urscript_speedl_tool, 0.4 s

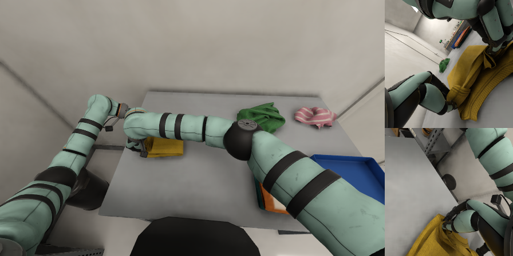R -201 512 285, 28 95 16, -96 27 9, 0, tips 15 40 104, 18 51 104, 3 42 106. L -196 513 415, 34 93 16, -94 34 2, 1, tips 8 -28 104, 14 -41 105, 3 -41 106. Base. Camera 547, -1 79 61, 100 1 0

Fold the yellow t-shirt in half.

speedl(in_tool([0.001, -0.004, 0.000, 0.00, 0.00, 0.00]), a=5) # right
rq_move(255) # right
set_thumb([0.000, 0.000, 0.000]) # right
set_index([0.000, 0.000, 0.000]) # right
set_middle([0.000, 0.000, 0.000]) # right
speedl(in_tool([0.000, 0.000, 0.000, 0.00, 0.00, 0.00]), a=5) # left
rq_move(255) # left
set_thumb([0.000, 0.000, 0.000]) # left
set_index([0.000, 0.000, 0.000]) # left
set_middle([0.000, 0.000, 0.000]) # left
set_base([0.000, 0.000, 0.000])
